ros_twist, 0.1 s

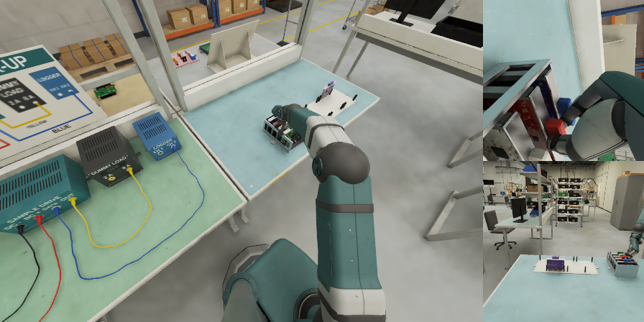R 556 604 110, 60 1 -80, 0 100 2, 0, tips 14 37 124, 16 58 125, 7 45 63. Base. Head 52 58. Camera -19 226 717, 33 42 -85, 79 -62 0

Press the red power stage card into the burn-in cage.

twist: {linear: {x: 0.002, y: 0.004, z: -0.007}, angular: {x: 0.00, y: 0.00, z: 0.00}}
gripper: {position: 0.000}
thumb: {thumb_x: 0.000, thumb_y: 0.000, thumb_z: 0.000}
index: {index_x: 0.000, index_y: 0.000, index_z: 0.000}
middle: {middle_x: 0.000, middle_y: 0.000, middle_z: 0.000}
cmd_vel: {linear: {x: 0.000, y: 0.000}, angular: {z: 0.00}}
head: {pan: 0.00, tilt: 0.00}
